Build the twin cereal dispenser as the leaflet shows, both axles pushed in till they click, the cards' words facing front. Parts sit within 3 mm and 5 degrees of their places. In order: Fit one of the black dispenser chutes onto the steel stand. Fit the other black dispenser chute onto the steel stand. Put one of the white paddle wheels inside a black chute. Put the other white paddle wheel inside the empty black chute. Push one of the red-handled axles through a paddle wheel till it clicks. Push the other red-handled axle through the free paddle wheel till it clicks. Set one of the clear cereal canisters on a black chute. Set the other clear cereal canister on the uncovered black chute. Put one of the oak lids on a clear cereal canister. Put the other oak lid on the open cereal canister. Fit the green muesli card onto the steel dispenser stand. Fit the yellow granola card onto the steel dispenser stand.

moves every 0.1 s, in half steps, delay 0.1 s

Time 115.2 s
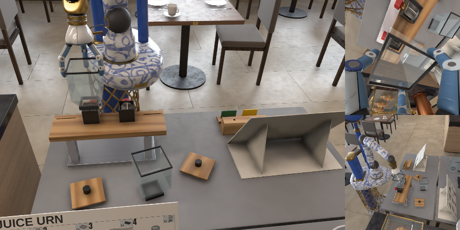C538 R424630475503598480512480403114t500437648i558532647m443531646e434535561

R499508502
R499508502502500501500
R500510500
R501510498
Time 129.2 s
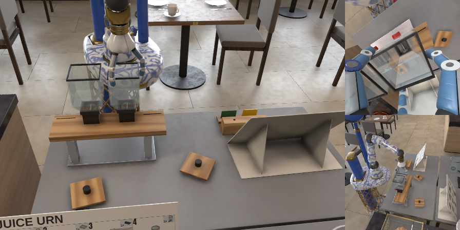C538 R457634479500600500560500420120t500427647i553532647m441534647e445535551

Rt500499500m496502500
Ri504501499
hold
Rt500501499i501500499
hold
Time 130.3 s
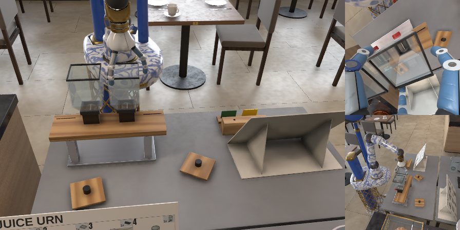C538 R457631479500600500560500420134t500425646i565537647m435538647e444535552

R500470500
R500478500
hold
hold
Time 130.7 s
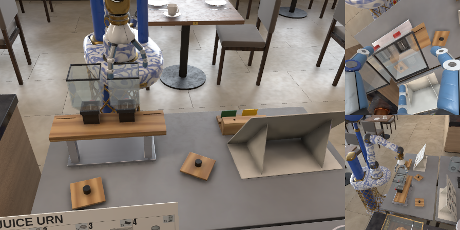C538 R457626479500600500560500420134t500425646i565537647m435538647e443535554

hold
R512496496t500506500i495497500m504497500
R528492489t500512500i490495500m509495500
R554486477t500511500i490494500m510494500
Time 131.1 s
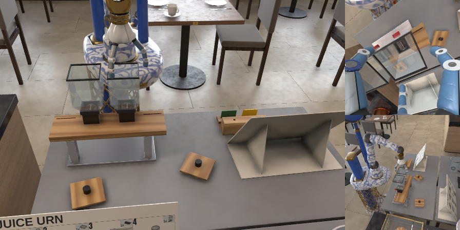C538 R458626478500600500560500420127t500429646i562535647m437536647e443535554

R577482468t500508500i490494500m510495500
R598488460t500505500i490494500m510495500
R610500456501500498500t500504500i489494500m510494500
R609532457t500505500i489494500m510494500
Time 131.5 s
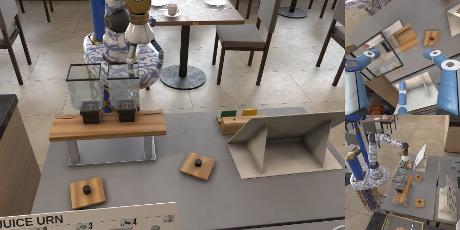C538 R479623470499600501560501420098t500440646i547527647m451528647e456538544

R600564461t500507500i489494500m510494500
R582590467t500509500i490494500m510494500
R569606473t500509500i490494500m510494500
R560614476t500509500i490494500m510494500
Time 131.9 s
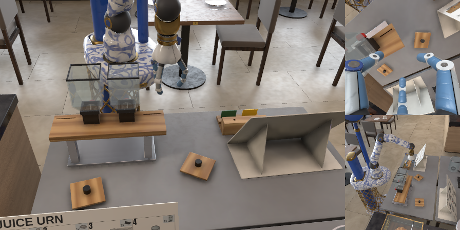C538 R495638463499600502560502420076t500448646i537521647m461522647e467543535

R557616477t500510500i491495500m511494500
R554616477t500512500i495498500m505497500e562558454
R554616477497502498500t500512500i497498500m505497500
R556616478i499500500m501499500
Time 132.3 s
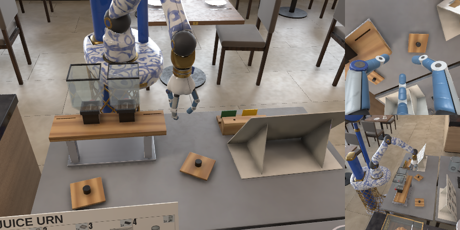C538 R509665458499600501560502420052t500463646i527516647m472516647e484558521

R555616476t500504499i491495497m510494497
R555616476t500501500i499499500m501499500
R554614477t500503500i497498499m504498499
R548602480t500511497i489494496m511494495
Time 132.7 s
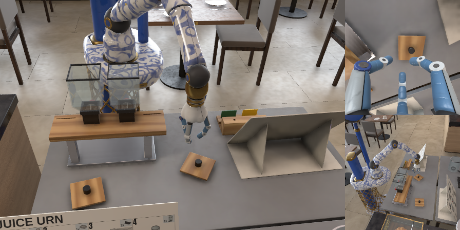C538 R521689453499600501560501420042t500468646i523514646m476513646e495577511

R540588485499502497500t500503501i502501501m498502501
R522564490t500499501i505503502
R508542495
R501520498
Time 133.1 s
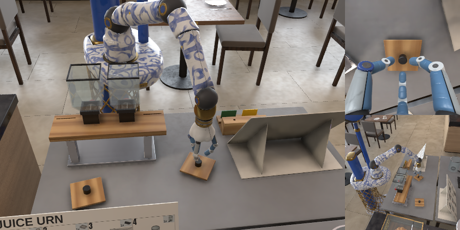C538 R527704451499600501559501419042t500470647i524514647m475514647e499589507

hold
R498500499m499500500
hold
hold
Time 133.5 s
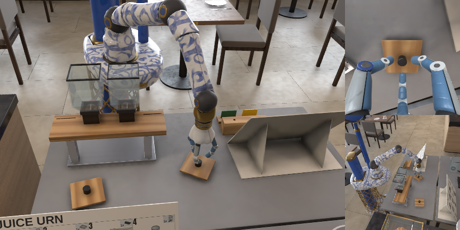C538 R527705451500600501559501419044t500470647i526515647m474515647e499590506

hold
R498506496
R496516495
R494528494497500501500
R496534495
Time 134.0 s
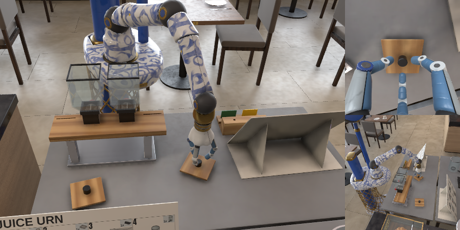C538 R526707450500600501559501419044t500470647i526515647m474515647e499591506

R499530497
R498522499
R500510500
R500504500
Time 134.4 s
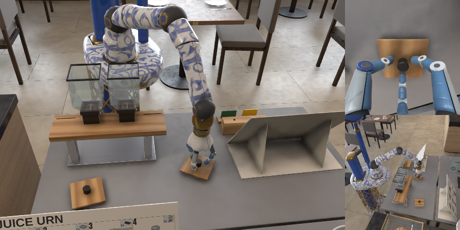C538 R526713450500600500559500419044t500470647i526515647m474515647e499595504

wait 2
Rt500503500i497498500m503498500
Rt500508500i492495500m508495500
Rt500512500i489494500m511494500
Rt500512500i489494500m511494500
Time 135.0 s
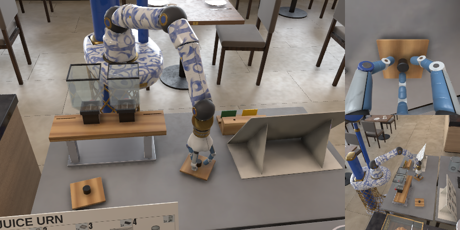C538 R526713450500600499559500419038t500473647i523513647m477513647e499596504

Rt500503499i497498498m504498498
Rt500506496i490494494m510495494
Rt500511493i483490489m516491489
Rt500513493i482490489m517490489
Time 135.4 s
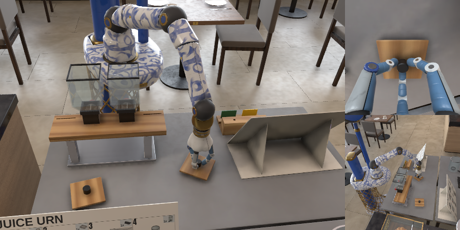C538 R526713450500600500559500419022t500481646i517510646m484509646e499596504

Rt500513494m516491491
Ri483490490
hold
Rm516491491
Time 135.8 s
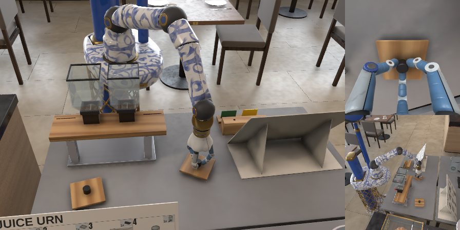C538 R526713450500600500559500419020t500482645i516509645m485509645e499596504

hold
R500496500
R500486500
R498470499
R492446497500502500500
R482422491502506501500e489450514
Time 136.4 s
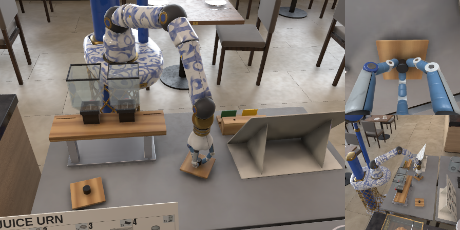C538 R526710450500600499559500419020t500482645i516509645m485509645e499593505

R464404482502512501500t500515493i481489489m518489489e477438514
R449394475500518500500t500517491i478488486m521488487e471434512
R440390475500520500500t500518491i476487485m522487486
R438390478502520501500
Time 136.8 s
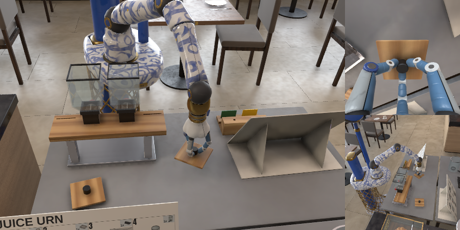C538 R517689445500600499551499414020t500482645i516509645m485508645e492577509

R436390481502520501500i477486485
R435390483502522501500t500518490m523487485
R434390489502522501500
R432390493502520501500
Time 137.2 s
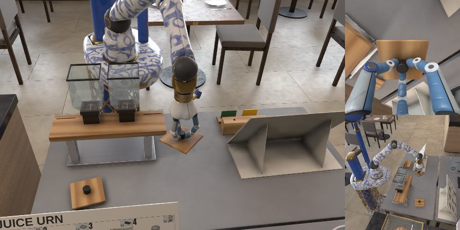C538 R506668442500600500539499408020t500482645i515509645m485508645e486567511

R431392497502520501500
R432392500502520501500
R430392503500520500500
R427394507500520500500
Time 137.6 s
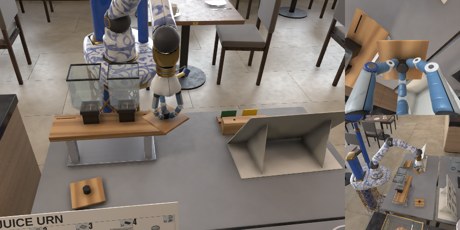C538 R492646441500600500525500403020t500482645i515509645m485508645e476556517

R423398513502522501500e465466533
R417404519502524501500
R408422527502526501500
R393442535502528501500
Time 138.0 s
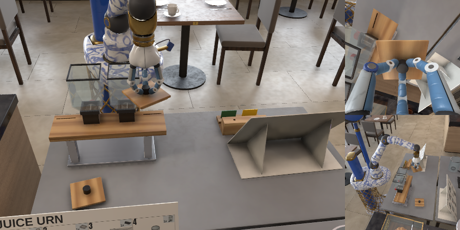C538 R474622445501600499507499400020t500482645i515509645m485508645e465546527

R388464543502530501500
R385480551501530503500
R386492558502528501500
R387496564502528501500
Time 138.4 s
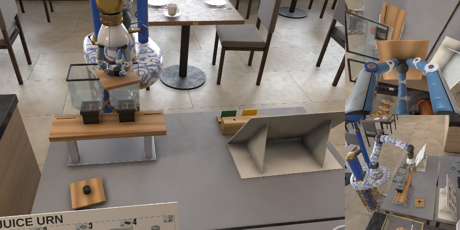C538 R451616454501600499486499401020t500482645i515509645m485508645e454539537

R389498568502528501500
R394498568502526501500
R406502564502522501500
R424506554502518501500
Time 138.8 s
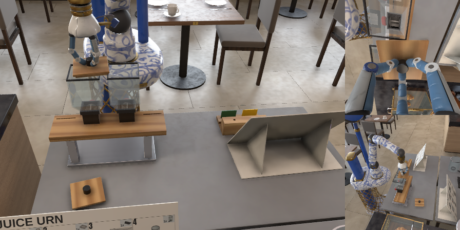C538 R428616468501600499467499405020t500482645i515509645m485508645e444536548

R455514533
R480520516501504503500
R495516504
hold
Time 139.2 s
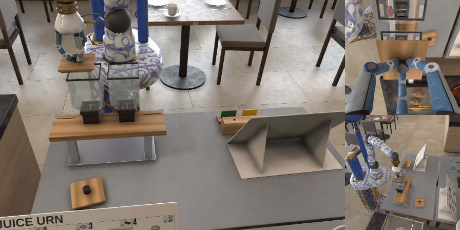C538 R420619475500600499462499408020t500482645i515509645m485508645e441535551

hold
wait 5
R502500501
R504502500501502498500
R506504501
